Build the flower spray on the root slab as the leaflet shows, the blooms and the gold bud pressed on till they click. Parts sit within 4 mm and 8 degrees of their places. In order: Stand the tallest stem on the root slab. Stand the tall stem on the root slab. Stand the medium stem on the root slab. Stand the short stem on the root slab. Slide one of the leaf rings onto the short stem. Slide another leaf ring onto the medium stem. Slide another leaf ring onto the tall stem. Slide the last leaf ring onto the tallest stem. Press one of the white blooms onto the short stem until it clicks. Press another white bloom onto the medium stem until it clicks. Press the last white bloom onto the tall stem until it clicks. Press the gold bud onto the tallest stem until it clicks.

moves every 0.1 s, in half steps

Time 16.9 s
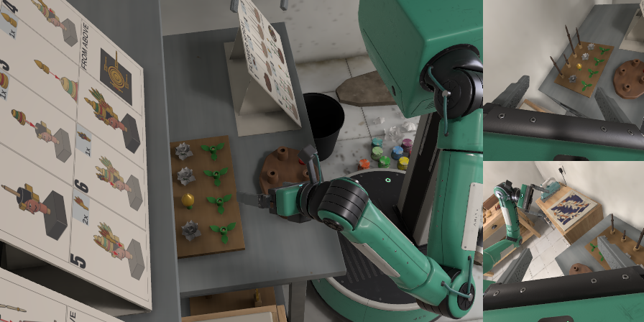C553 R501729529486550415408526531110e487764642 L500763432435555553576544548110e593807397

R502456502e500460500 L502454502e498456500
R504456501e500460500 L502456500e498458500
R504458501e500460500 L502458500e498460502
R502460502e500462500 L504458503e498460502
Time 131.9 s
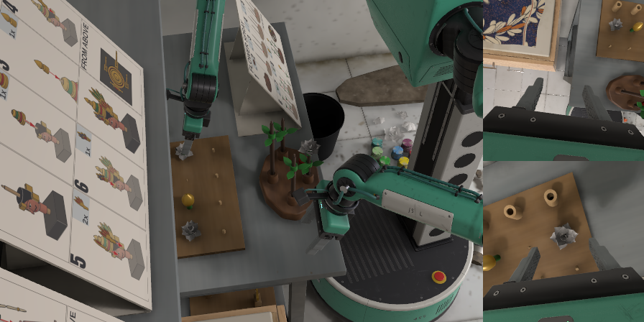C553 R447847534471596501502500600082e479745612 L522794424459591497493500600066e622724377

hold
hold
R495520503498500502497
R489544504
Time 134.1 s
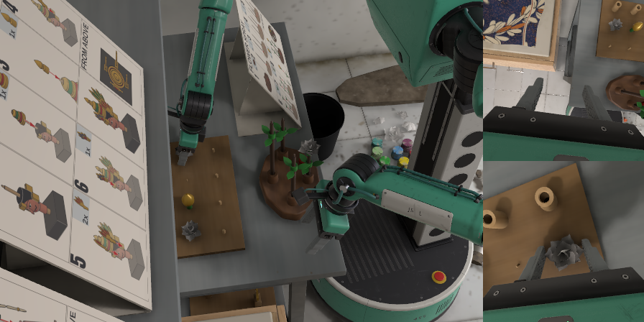C553 R442863534471596500502501600060e482755606 L522794424459591497493500600066e621724377

R502480502
R504458503500498500500
R507446497500488500500e490462512
R516444493500476500500
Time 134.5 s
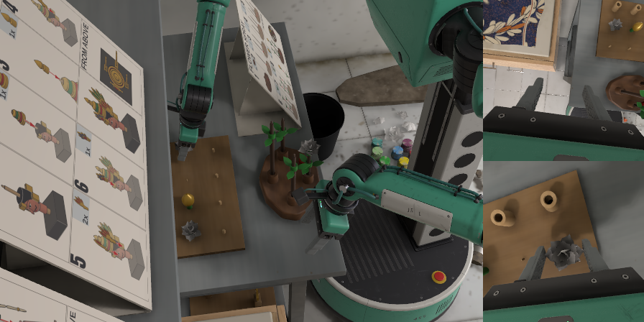C553 R443856534471596499498501600060e480750609 L522794424459591497493500600066e621724377

R526442490500468500500
R539442487500466500500
R546446484500466500500
R552450483500464498500
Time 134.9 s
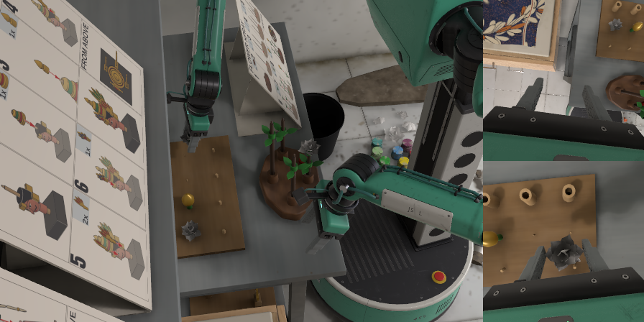C553 R450844531471595492473500596060e479742614 L522794424459591497493500600066e621724377

R555454486500464498500
R557458490500466500500
R561458491500466500500
R562460493500466498500e497468508
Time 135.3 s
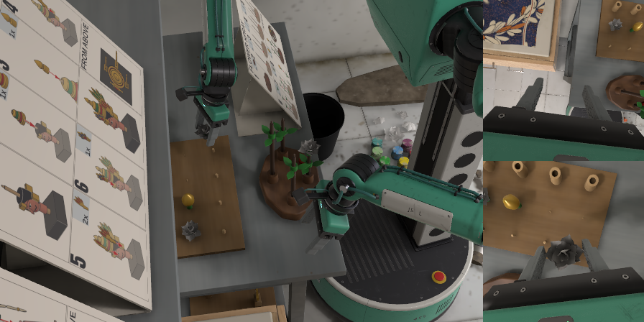C553 R462835528474595485449500586060e478735617 L522794424459591497493500600066e621724377

R564462493500466498500e497466508
R564464495498466500500e499470508 L502496502
R565464498498464500500e500472512
R567466502500464498500
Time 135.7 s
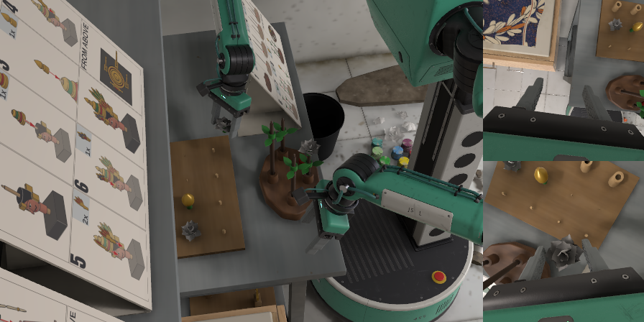C553 R476827527480595478428500569060e478728620 L522793424459591497493500600066e621724377

R566466504500466498500
R566466506500466500500
R568468508500464500500
R567470510500464500500
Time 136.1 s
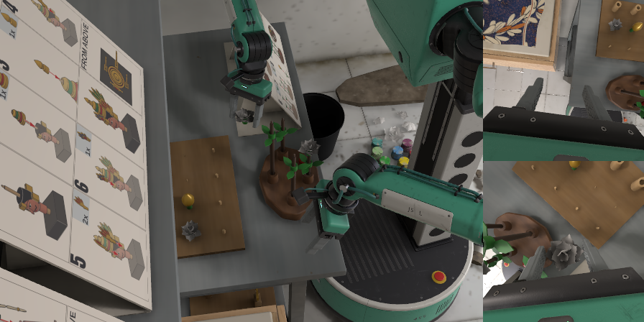C553 R491820528486595474412500547060e478723622 L522793424459591497493500600066e621724377

R567472512500466498500
R569472514500466498500
R568474518500468500500
R566478520500474500500
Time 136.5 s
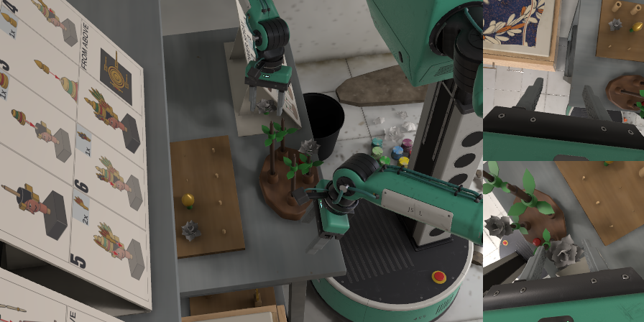C553 R505814531493596471403500523060e478718623 L522793424459591497493500600066e621724377

R556486516500484500500
R543496510
R523500506
hold
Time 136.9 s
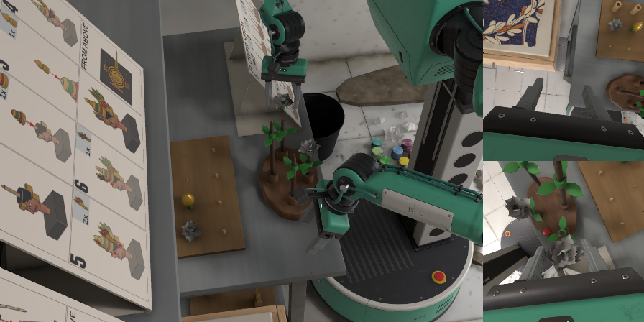C553 R514812533495596471401500516060e478718623 L522793424459591497493500600066e621724377

R502498502
hold
R502500498
R503502484
R502506468500500498500
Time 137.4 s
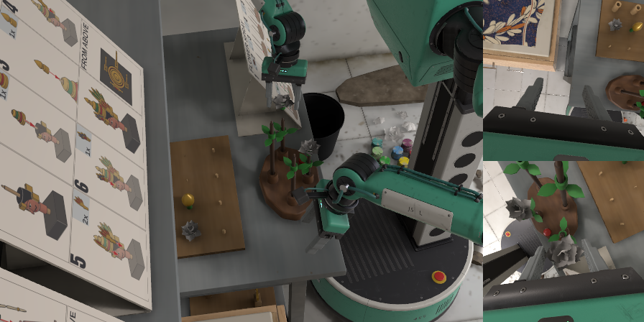C553 R515813531495596471401500516060e478719621 L522793424459591497493500600066e621724377

R503512470
R503516482
R503518496498500500500
R502518502
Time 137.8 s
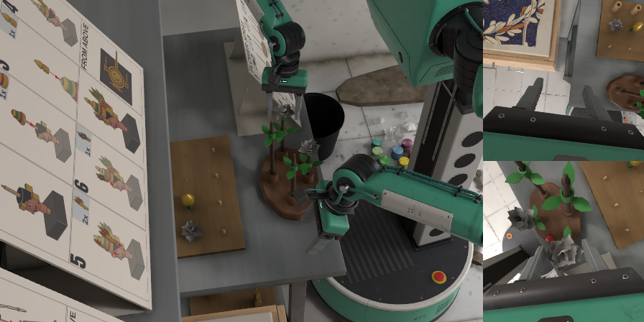C553 R515816527497596471401501516060e477722615 L522794423460591497493500600066e621724377

R501518504
R502520502
R502520502
R501522504
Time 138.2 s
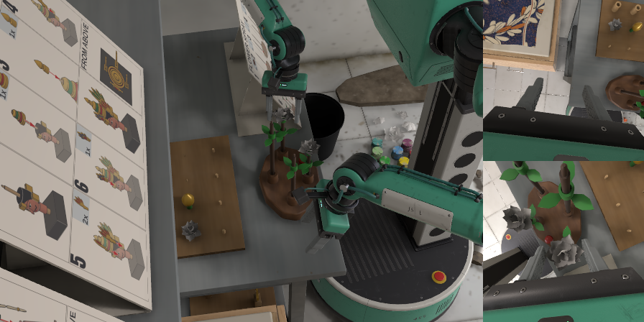C553 R515819526496595470401501516060e477724615 L522793424459591497493500600066e621724377

R501522504
hold
hold
hold
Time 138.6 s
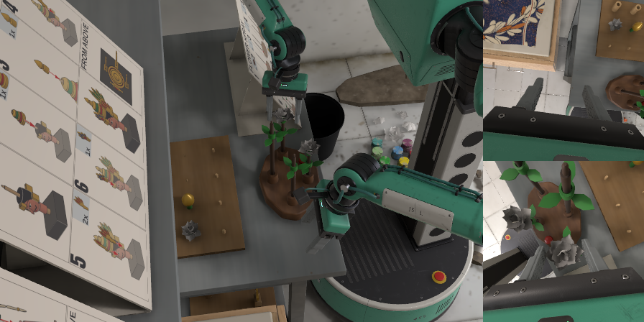C553 R515819526496595470401501516060e477725615 L522793424459591497493500600066e621724377

R501512504
R501504504
R503496505
R503488505
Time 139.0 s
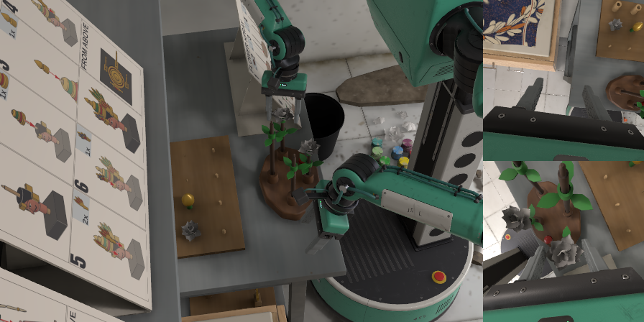C553 R514819527496595471401501516060e477724615 L522794424460591497493500600066e621724377

R506488503
hold
hold
R504498503
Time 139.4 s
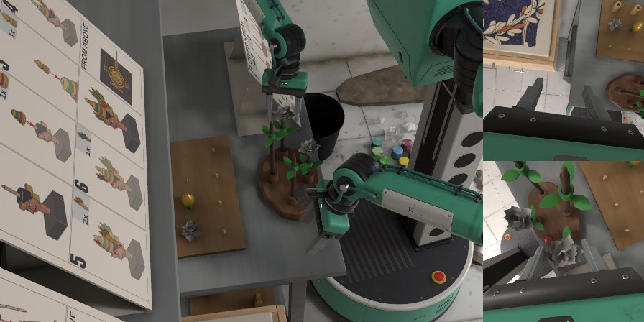C553 R515818527495596471401500516060e477723615 L522793424459591497493500600066e621724377

hold
R504504503
R504510503500500498525
hold
hold
